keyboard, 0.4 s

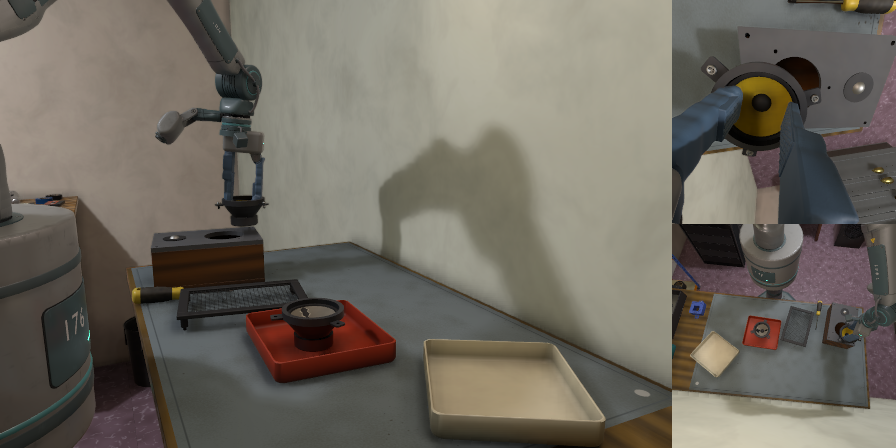R -232 165 1159, -11 99 -1, -99 -11 -3, 44. Base. Camera 1140, 0 19 98, 100 2 0

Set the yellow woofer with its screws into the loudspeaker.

> a37 f8 s16 i1 q1 l1 z3
